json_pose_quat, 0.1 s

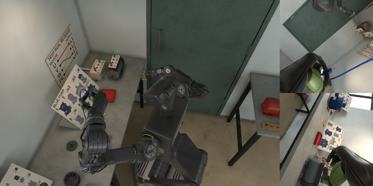R 360 -423 966, 82 -31 -48, 35 94 0, 8, tips 17 31 106, 18 64 108, 7 43 74, -10 41 66, -22 39 59. L 264 268 1598, 96 -28 -2, 28 96 6, 1, tips 18 -35 106, 19 -58 107, 7 -45 62, -10 -43 55, -22 -42 50. Base. Camera -147 596 2220, 29 -53 -80, -90 -44 -3
{"right": {"position": [0.360, -0.423, 0.966], "rotation": [0.504, 0.151, 0.845, -0.092], "gripper": 0.008, "thumb": [0.017, 0.031, 0.106], "index": [0.018, 0.064, 0.108], "middle": [0.007, 0.043, 0.074], "ring": [-0.010, 0.041, 0.066], "little": [-0.022, 0.039, 0.059]}, "left": {"position": [0.264, 0.268, 1.598], "rotation": [0.696, 0.124, 0.703, -0.078], "gripper": 0.001, "thumb": [0.018, -0.035, 0.106], "index": [0.019, -0.058, 0.107], "middle": [0.007, -0.045, 0.062], "ring": [-0.010, -0.043, 0.055], "little": [-0.022, -0.042, 0.050]}, "base": [0.000, 0.000, 0.000]}

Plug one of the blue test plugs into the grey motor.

{"right": {"index": [0.017, 0.063, 0.108], "middle": [0.007, 0.043, 0.073], "ring": [-0.010, 0.041, 0.065], "little": [-0.021, 0.039, 0.060]}, "left": {"gripper": 0.000, "thumb": [0.018, -0.044, 0.102], "index": [0.021, -0.049, 0.101]}}
